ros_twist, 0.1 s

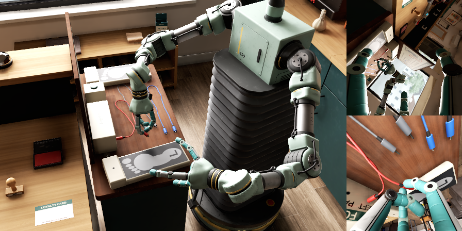R 566 -43 59, 8 31 -95, -22 93 29, 17, tips 0 28 100, 10 1 142, -12 3 142. L 630 285 231, 44 -85 -28, 86 30 42, 142, tips 0 82 147, 71 -41 147, -71 -41 147. Base. Camera 1004 905 1122, -38 -62 -68, -87 50 3

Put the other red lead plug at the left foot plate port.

right_twist: {linear: {x: -0.011, y: 0.074, z: 0.078}, angular: {x: -0.48, y: -0.60, z: 0.55}}
right_gripper: {position: 0.002}
right_thumb: {thumb_x: 0.000, thumb_y: 0.000, thumb_z: 0.000}
right_index: {index_x: 0.000, index_y: 0.000, index_z: 0.000}
right_middle: {middle_x: 0.000, middle_y: 0.000, middle_z: 0.000}
left_twist: {linear: {x: 0.000, y: 0.000, z: 0.000}, angular: {x: 0.00, y: 0.00, z: 0.00}}
left_gripper: {position: 0.142}
left_thumb: {thumb_x: 0.000, thumb_y: 0.000, thumb_z: 0.000}
left_index: {index_x: 0.000, index_y: 0.000, index_z: 0.000}
left_middle: {middle_x: 0.000, middle_y: 0.000, middle_z: 0.000}
cmd_vel: {linear: {x: 0.000, y: 0.000}, angular: {z: 0.00}}
